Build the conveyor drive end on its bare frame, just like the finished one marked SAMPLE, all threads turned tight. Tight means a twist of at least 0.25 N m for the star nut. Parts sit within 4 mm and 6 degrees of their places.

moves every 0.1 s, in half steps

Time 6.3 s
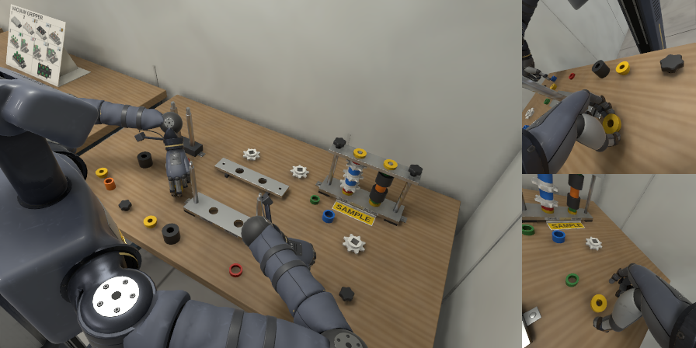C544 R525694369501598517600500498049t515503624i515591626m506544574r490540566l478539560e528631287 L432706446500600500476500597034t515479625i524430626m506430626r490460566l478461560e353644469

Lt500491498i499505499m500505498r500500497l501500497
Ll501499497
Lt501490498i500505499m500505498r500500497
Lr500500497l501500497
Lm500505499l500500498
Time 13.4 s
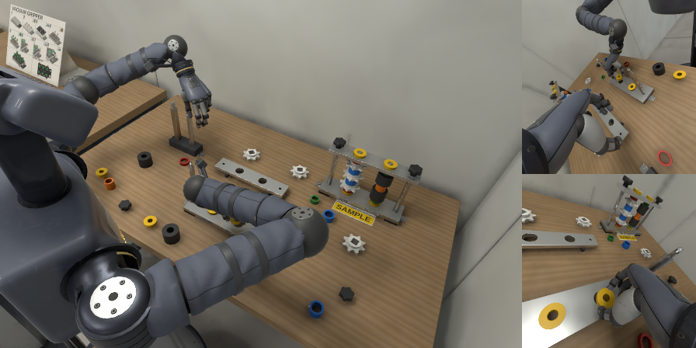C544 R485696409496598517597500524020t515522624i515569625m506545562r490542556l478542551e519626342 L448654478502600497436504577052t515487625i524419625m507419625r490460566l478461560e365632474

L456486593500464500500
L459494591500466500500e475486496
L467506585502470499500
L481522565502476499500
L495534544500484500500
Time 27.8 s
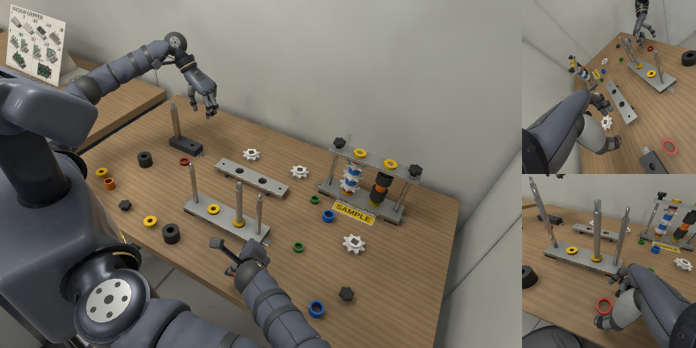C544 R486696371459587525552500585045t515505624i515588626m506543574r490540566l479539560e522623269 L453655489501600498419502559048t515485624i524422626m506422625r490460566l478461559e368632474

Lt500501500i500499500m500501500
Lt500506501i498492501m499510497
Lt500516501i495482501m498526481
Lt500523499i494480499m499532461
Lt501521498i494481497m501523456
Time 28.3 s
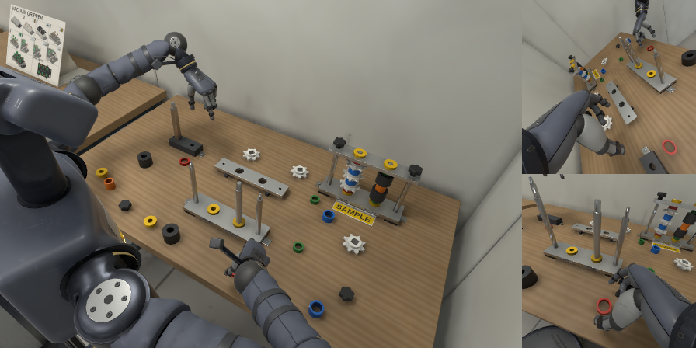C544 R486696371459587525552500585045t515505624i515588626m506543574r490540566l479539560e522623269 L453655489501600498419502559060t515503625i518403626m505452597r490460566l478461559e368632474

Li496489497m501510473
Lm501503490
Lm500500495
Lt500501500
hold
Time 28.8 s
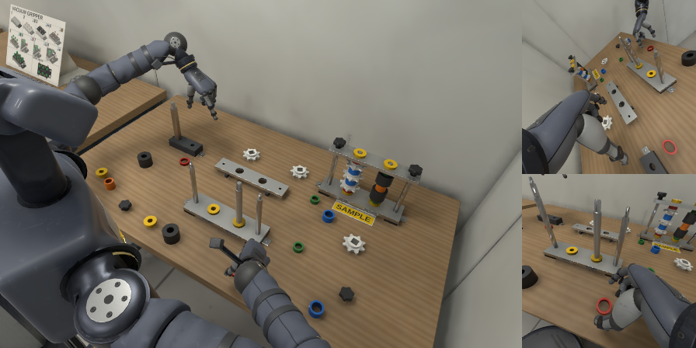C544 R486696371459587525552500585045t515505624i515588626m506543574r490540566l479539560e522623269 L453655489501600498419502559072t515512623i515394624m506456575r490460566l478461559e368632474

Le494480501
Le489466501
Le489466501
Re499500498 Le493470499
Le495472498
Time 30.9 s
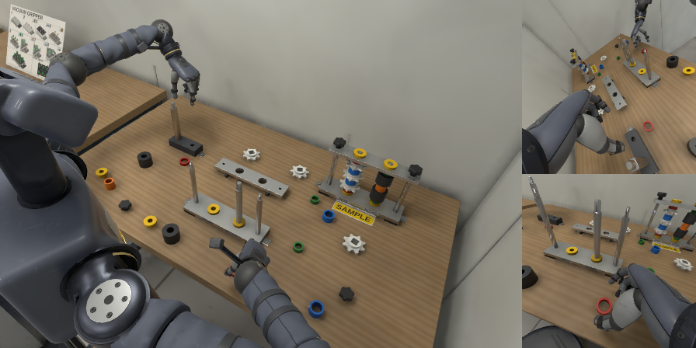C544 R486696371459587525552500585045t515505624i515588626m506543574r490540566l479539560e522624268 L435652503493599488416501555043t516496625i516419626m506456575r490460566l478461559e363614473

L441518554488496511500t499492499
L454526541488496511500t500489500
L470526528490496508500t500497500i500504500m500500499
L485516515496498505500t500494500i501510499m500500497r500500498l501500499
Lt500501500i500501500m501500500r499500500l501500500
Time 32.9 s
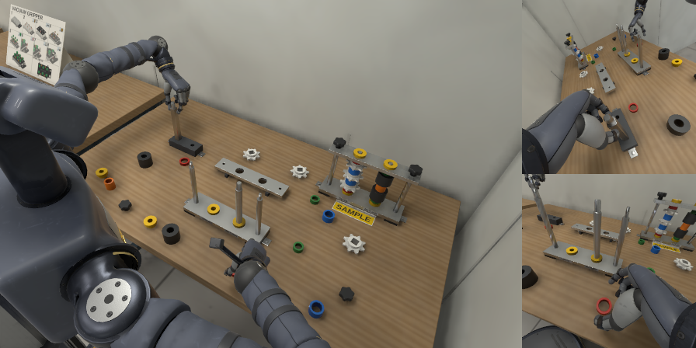C544 R486696371459587525552500585045t515505624i515588626m506543574r490540566l479539560e522624268 L424669513486597478415500552012t515472624i516434625m506456575r490460566l479461559e369621474

Lt500496500i500504500
Lt500496500i500504500
Lt500501500i500504500
Lt499499500i499500500
Lt501490497i501508497m500500498r500500499l500500499
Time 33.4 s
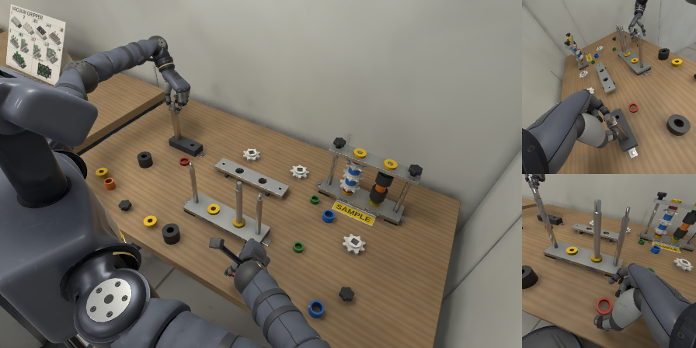C544 R486696371459587525552500585045t515505624i515588626m506543574r490540566l479539560e522624268 L424669513486597478414500552009t515470625i515437626m506456575r490460566l479461559e369620474

Lt502480493i503517493m500500497r500500497l500500497
Lt503474490i504524490
Lm500500497r500500497
Lt502476491m500500497r500500497l501499498
Lm500500497l501499498
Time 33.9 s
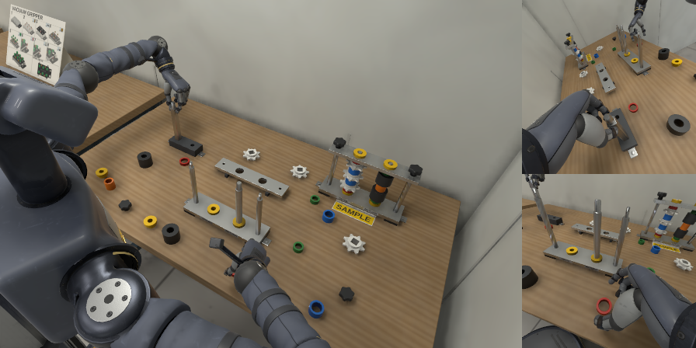C544 R486696371459587525552500585045t515505624i515588626m506543574r490540566l479539560e522624268 L424669513486597478414500552005t515468624i515439625m506456570r490460562l479460556e369621474

Lm500500497r500500497l501499498
Lm500500497r500500497l500500498
hold
L499496498m500500497r500499497l500500498
L499492498
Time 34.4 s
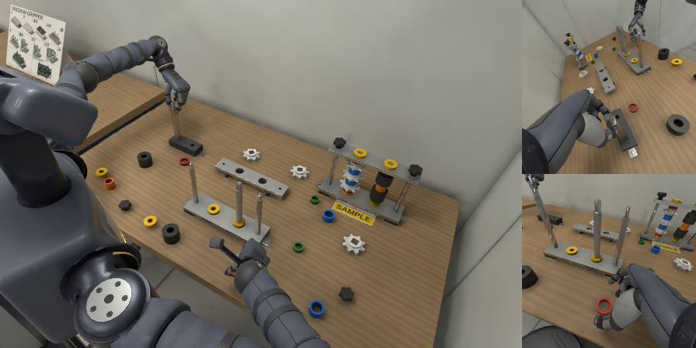C544 R486696371459587525552500585045t515505624i515588626m506543574r490540566l479539560e522624268 L423669513486596478415500552005t515468624i516439625m506456566r490459558l479460553e369620474

L500482500m500500497l500499498
L502470499
L502454499m500499498r499499499
L502442499
L504438495
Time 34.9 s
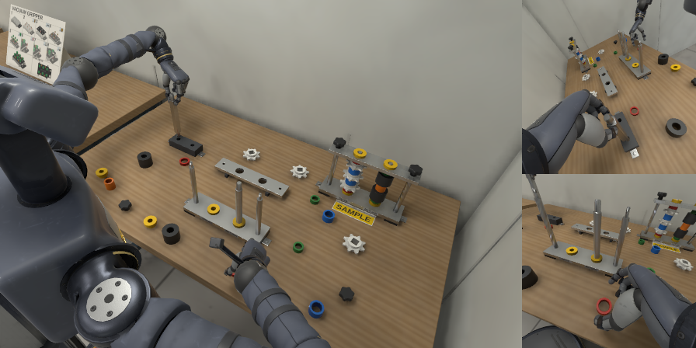C544 R486696371459587525552500585045t515505624i515588626m506543574r490540566l479539560e522624268 L424659513486597478414500552006t514468624i516439625m506455563r490458556l478459551e369618474

L508444486t504476491r500498499
L516456471e483482494
L522468453e472486495
L532482434e465494494
L539494419499500498500e459504493
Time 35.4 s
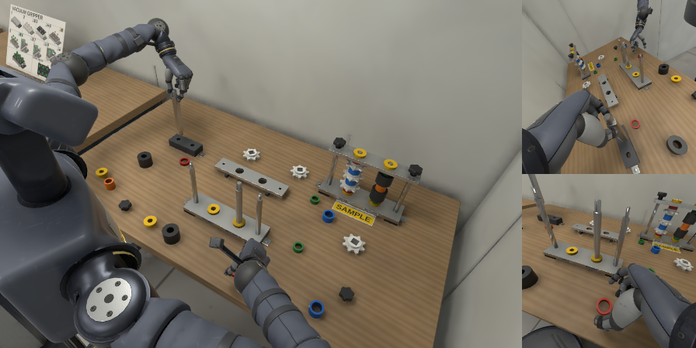C544 R486696371459587525552500585045t515505624i515588626m506543574r490540566l479539560e522624268 L430652501486597478415499552006t515468624i516439625m506455563r490457556l478459551e364614473

L544500407e464502493
L547502400
L548502398
L548502398
L549502399
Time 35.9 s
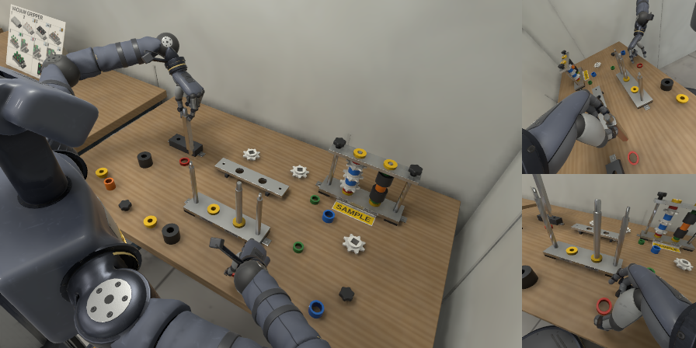C544 R486696371459587525552500585045t515505624i515588626m506543574r490540566l479539560e522624268 L443653474486597478415500552006t515468624i516439625m506455563r490457556l478459551e358615472

L549502399499500498500e510492501
L549502399e517486502
L549502399e523490503
L549502399e532490505
L547502400e539482504
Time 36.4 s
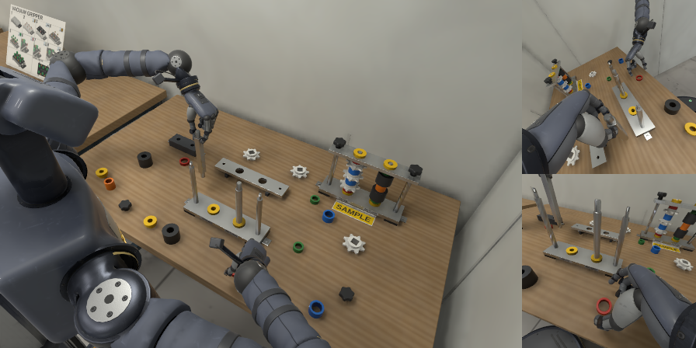C544 R486696371459587525552500585045t515505624i515588626m506543574r490540566l479539560e522624268 L456654447487597478415500552006t515468624i516439625m506455563r490457556l478459551e364613473

L544502402
L540500407
L532500418
L524502432
L515506453499500498500e522490499
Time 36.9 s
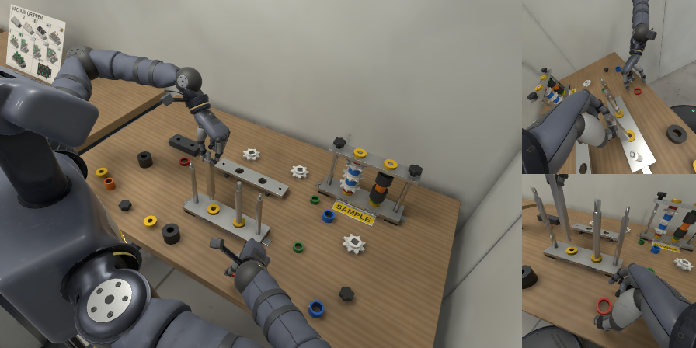C544 R486696371459587525552500585045t515505624i515588626m506543574r490540566l479539560e522624268 L465656425487597478415500552006t515468624i516439625m506455563r490457556l478459551e376609473

L507508471e509492500
L502510487e503498501
L500512496
L500510500499500498500
L500504500
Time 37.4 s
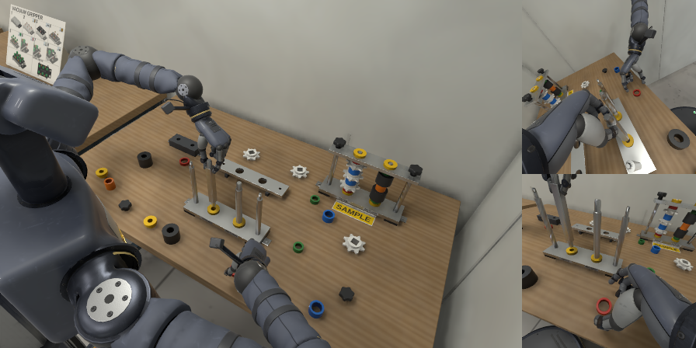C544 R486696371459587525552500585045t515505624i515588626m506543574r490540566l479539560e522624268 L466659423488597477415502552006t515468624i516439625m506455563r490457556l478459551e377609473

hold
hold
L500500500
L500502500
L498504501
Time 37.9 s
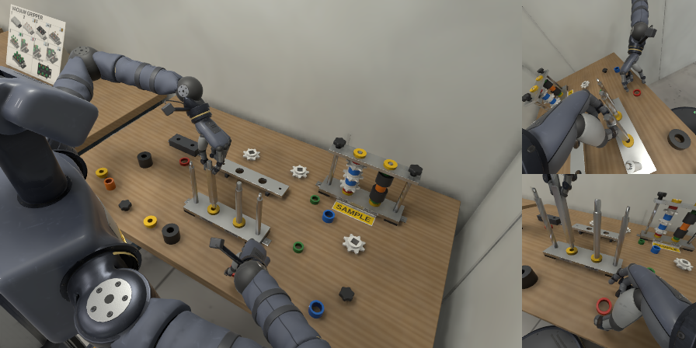C544 R486696371459587525552500585045t515505624i515588626m506543574r490540566l479539560e522624268 L466660423488597477415502552006t515468624i516439625m506455563r490457556l478459551e377609473

L496504500t505476490i504522491
L497504499
L497502499
L500504500
L500508500
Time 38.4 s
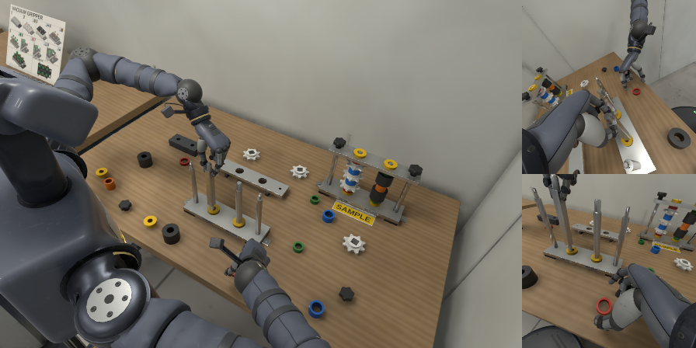C544 R486696371459587525552500585045t515505624i515588626m506543574r490540566l479539560e522624268 L466662423488597477415502552005t516467624i519438625m506455563r490457556l478459551e377610473

L500510500
L500508500
hold
L499498498
Lt505477491i500524490
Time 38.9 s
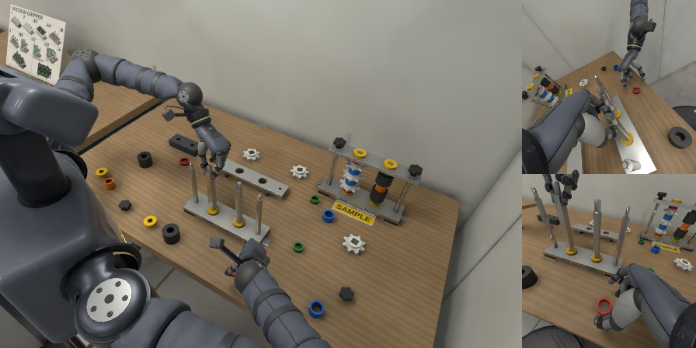C544 R486696371459587525552500585045t515505624i515588626m506543574r490540566l479539560e522624268 L466664423488597477415502552005t516467624i519438625m506455563r490457556l478459551e377611474

hold
L498498501
L501506502501500502500i504523491
L502514503
L504518503
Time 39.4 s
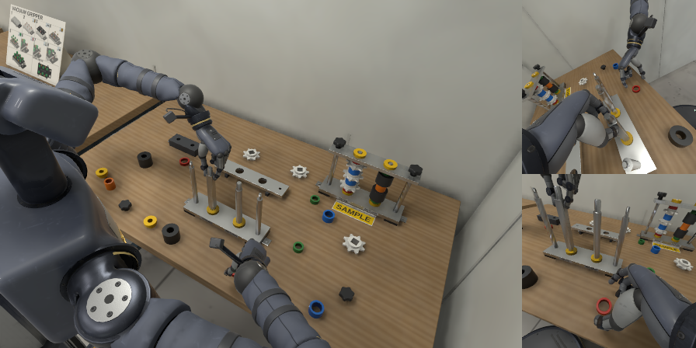C544 R486696371459587525552500585045t515505624i515588626m506543574r490540566l479539560e522624268 L466667423487597477415501552005t518467624i515438625m506455563r490457556l478459551e378612474

L501518502
L500510500
hold
hold
hold
R500520500t500505500i500497500
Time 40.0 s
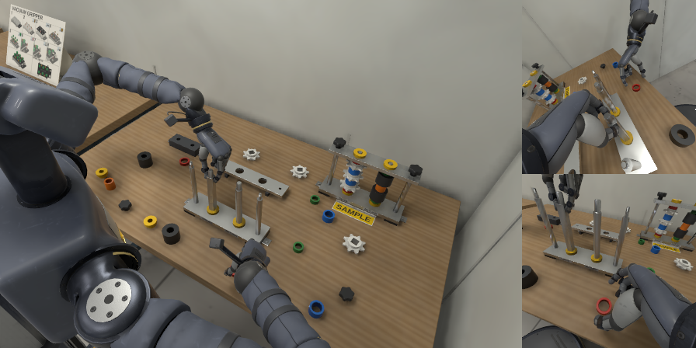C544 R486696371459587525552500585045t515505624i515588626m506543574r490540566l479539560e522624268 L466669423487597477415501552005t518467624i515438625m506455563r490457556l478459551e378613474

R498540501t500512500i500489500e501534506 Lt501477491
R498546501t500512500e501540506 Le503494498
R500542500499500498500t500511500i500489500e500536504
R502530499t500509500i500488500e500522504
R502518499t500508500i500495500
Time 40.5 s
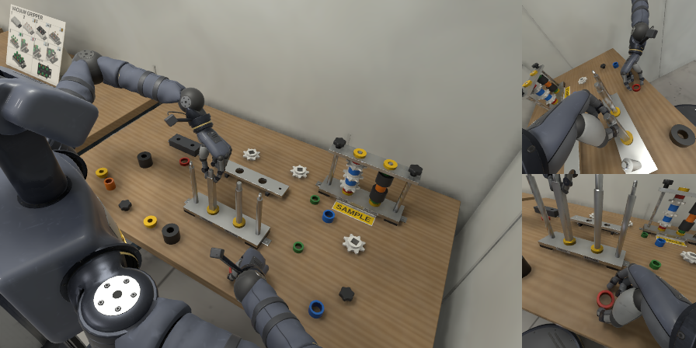C544 R486707371459588525552500586024t515520624i515574626m506543574r490540566l479539560e522632270 L466669423487597477415501552005t517467624i515438625m506455563r490457556l478459551e378612474

Rt500503500i500494499
R500502500t500499500
R500500500t500502499i500491498m500500498r500500498l500501499
Rt501508498i501489498m500500497r500500497l501500497
Rt501510498i501491498m500500497
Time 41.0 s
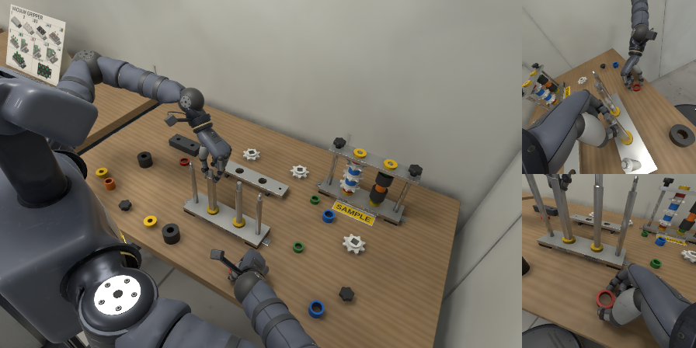C544 R486708371459588525552500586020t515521624i515568625m506543573r490540565l479539558e522633270 L466669423487597477415501552005t517467624i515438625m506455563r490457556l478459551e378612474

Rt501511498m500500497r500500497l501500497
Ri501491498m500500497r500500497l501500497 Lt500477491i504523490
Rt500510498m500500497
Rm500500497r500500497l500500498 L500496500
hold
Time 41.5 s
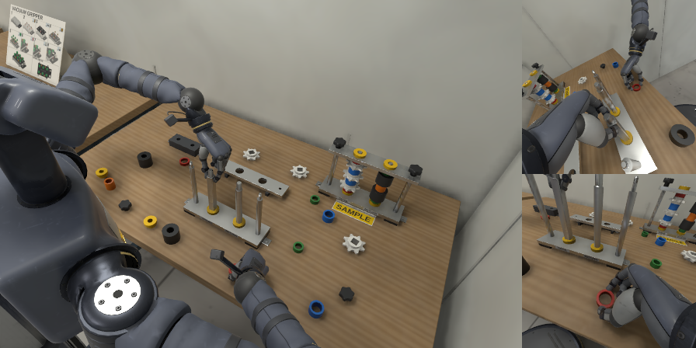C544 R486708371459588525552500586019t515522624i515569625m506544568r490540561l479539554e522633270 L466669423487597477415501552005t516467624i515438625m506455563r490457556l478459551e378612474

Rm500500497r500501497l500501498
hold
R500498500m500500497r500501498l500501498 L500500500t501480493i504520492
R501478502 L500502500t500492498i501509498
R504452507 Lt500501500i500499500
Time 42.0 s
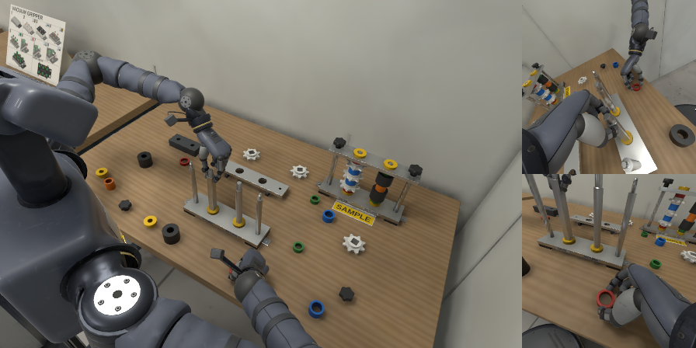C544 R486706371459588525552500586019t515522624i515569625m506544564r490541557l479540552e522631270 L466669423487597477415501552006t516468624i516438625m506455563r490457556l478459551e378612474

R507426517m500501499r500501499l500501499 Lt500502500i499498500
R510410526e506432510 Lt500503500i500497500
R512402530e504428511 L499484498500498500500t500503500i500496500
R515400531m500501499r499501499l500501500e499442510 L499460498t500512500i500489500m500501504r500502504l500500502
R512398530e496448509 L503430496500492500500t500518500i500482500m500501506r500501503l500501503
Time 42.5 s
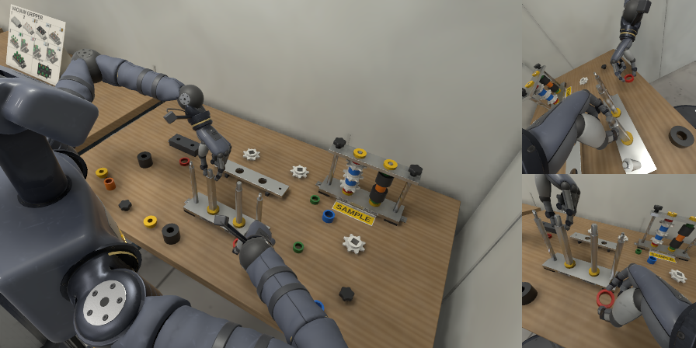C544 R490682378459588525552500585020t515522624i515569625m506545563r490542556l478541551e523616272 L466665423487597477414501551015t516473624i515432625m506455563r490457556l478459551e378611474

R510400531e496442514 L509408495498486501500t499524500i499476500m500500506r500502507l501502506
R505404541501506502500e499442531 L521400504497480502500t499525500i499475500m500500506r500500504
R496410550501512502500e502442545 L537404521497474504500i500484500m500500505r500500504l500500503
R484422562500520500500 L554426539497468502500m500501504r500500502l500500502
R473436570500528500500 L569450553494464501500m500500503r500500502l500500502
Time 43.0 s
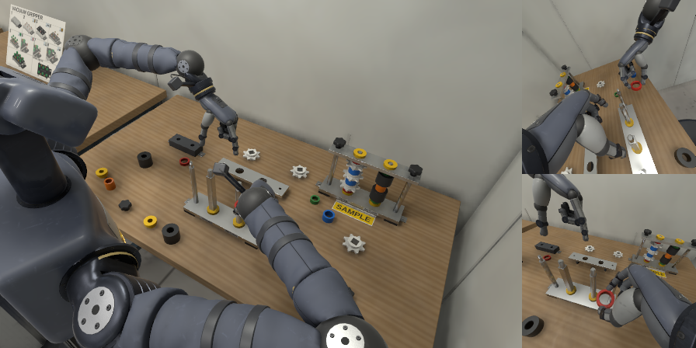C544 R489657390461588529559500581020t515522624i515569625m506545562r490543556l478542551e523600282 L474641427491596473405501532060t515504624i515402625m506456573r490458563l478460557e380600471

R461456574501534502500 L577478565494462501500l501501502e541482491
R456472573501536502500 L582496569494462501500m500500501r500501501e545486491
R454484569500536500500 L583508571496464500500r500501501e548494492
R453490568502536499500 L583516571496466500500r500501501e554500490
R450496567503536501500 L583518571497464499500e556502489
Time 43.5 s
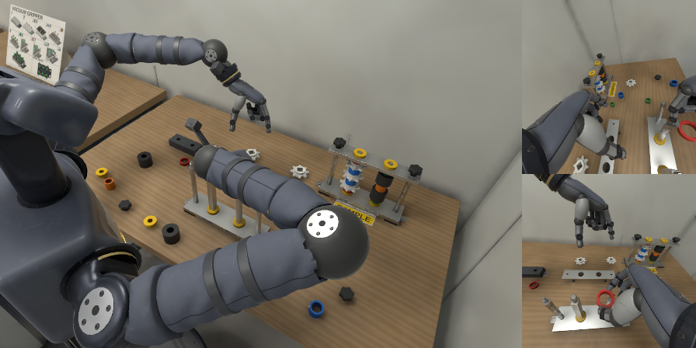C544 R478650409473588540582500558020t515522624i515569625m506545562r490543556l478542551e519588315 L496639445500594466400500499061t515505624i515402625m506456574r490459565l479461559e392597469

R447504564501536502500 L581522572497464499500e559506487
R449514552500530500500 L580526570496464497500e561508486
R453522535502522499500 L578534566496462497500e562512484
R471516518 L576540558496462497500e561516482
R490508503500504500500 L569548551496462497500e558520481
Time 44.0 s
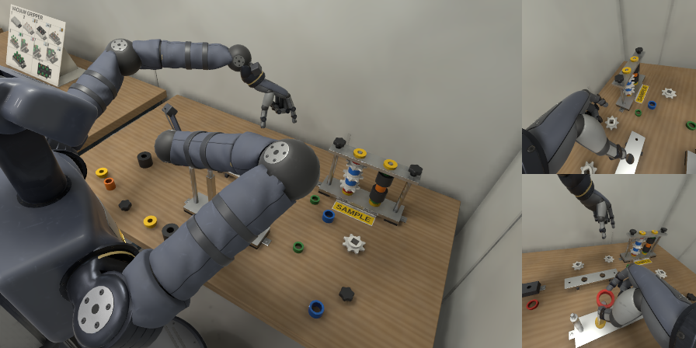C544 R466653422483587546593499537020t515522624i515569625m506545562r490543556l478542551e508585341 L518646463513592463406500465061t515505624i515402625m506456574r490460566l479461559e409600465

L563560543496462497500e556520480
L557568537496462497500
R500498500 L550578532496462497500
L542586527497462495500
L535596517497462495500
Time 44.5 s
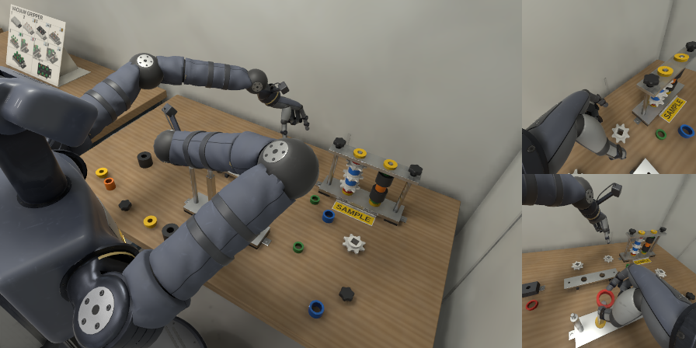C544 R466653422483587546593499536020t515522624i515569625m506545562r490543556l478542551e508585341 L533665473528590466424499435061t515505624i515402625m506456574r490460566l479461559e423607459

L530604508498462497500e541544479
L522610499498464497500e536554482
L518610495497466495500e531560482
L511594491498472497500e524562486
L508574493498478497500e517558490
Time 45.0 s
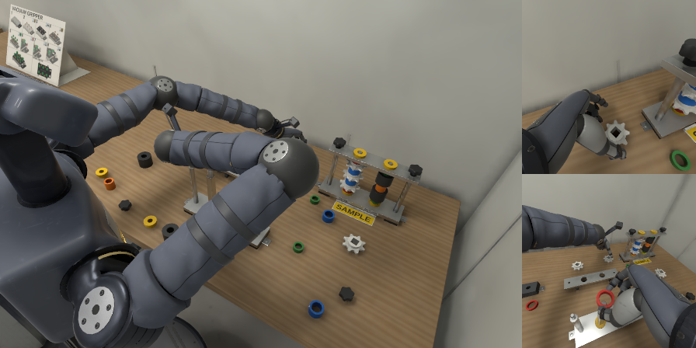C544 R467653422483587546593499536020t515522624i515569625m506545562r490543556l478542551e508584341 L539692474540588475448499415061t515505624i515402625m506456574r490460566l479461559e432622454

L504542495499486498500e510536490
L501516497e501516497
L500498500502498499500e498502501
hold
hold
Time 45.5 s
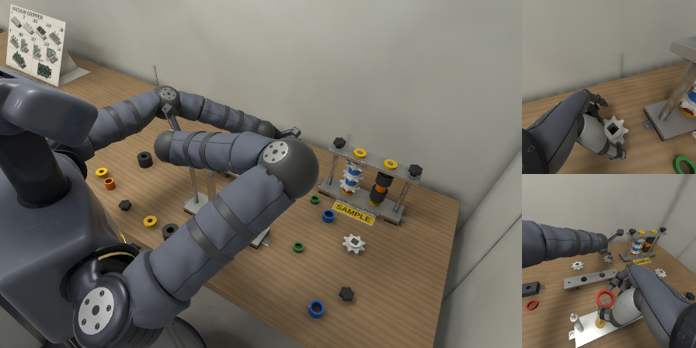C544 R466653422483587546593499536020t515522624i515569625m506545562r490543556l478542551e508585341 L540697473542588477453500412061t515505624i515402625m506456574r490460566l479461559e433626454

R499518503
R497538504e511534519
R497546502e519554522
R498544501e521560518
R500536500e517552514
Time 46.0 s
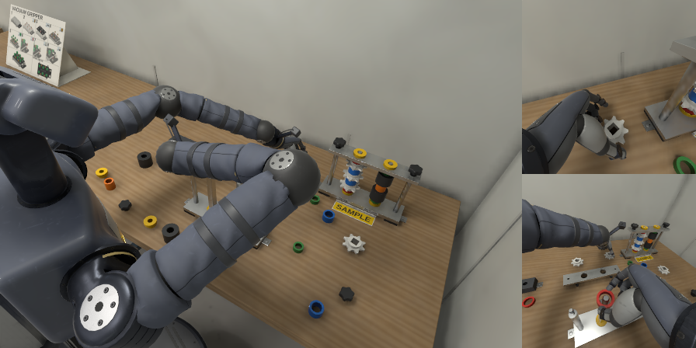C544 R466662422483587545593499537020t515522624i515569625m506545562r490543556l478542551e511595345 L540698473542588477453500412061t515505624i515402625m506456574r490460566l479461559e433626454

R499534498e515546510
R499544498e516562512
R500558500e518586513 L500500500
R502568499e518602508
R502574499e516610500
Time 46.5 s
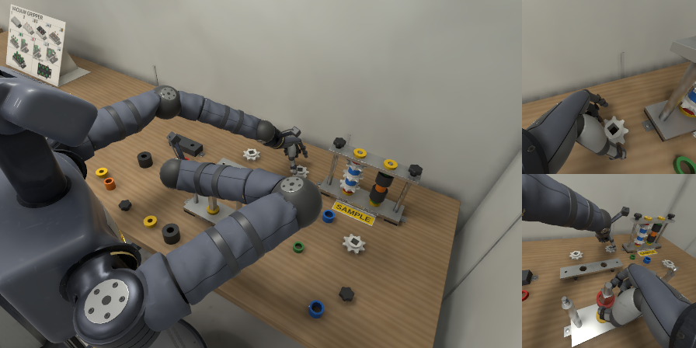C544 R466675422483587545593499537020t515522624i515569625m506545562r490543556l478542551e515614348 L540697473542588477453500412061t515505624i515402625m506456574r490460566l479461559e433626454

R502576499
R501574497e504602491
R499570498500500500500e501602486
R501568497e496590484
R500552500e495564487
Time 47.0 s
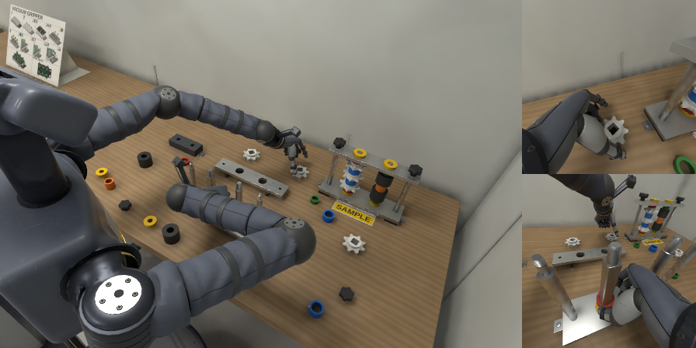C544 R466695422483587545593500537020t515522624i515569625m506545562r490543556l478542551e516641346 L540697473542588477453500412061t515505624i515402625m506456574r490460566l479461559e433627454

R500534500e496542489
R499516498
hold
hold
L500516500t500496500i500504500
